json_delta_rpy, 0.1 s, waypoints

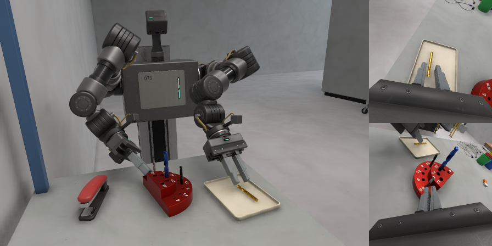R 642 -160 897, 68 52 -52, 72 -39 57, 5. L 751 72 886, 75 12 -65, 16 -99 0, 22. Camera 1298 -229 1230, -92 26 -29, 28 96 -4

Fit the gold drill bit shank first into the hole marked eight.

{"right": {"position": {"x": 0.2, "y": 0.0, "z": -5.0}, "rotation": {"roll": -0.4, "pitch": 0.5, "yaw": -0.1}, "grip": 0.07}, "left": {"position": {"x": 1.1, "y": 0.1, "z": -16.8}, "rotation": {"roll": 0.0, "pitch": 0.1, "yaw": 0.0}}}
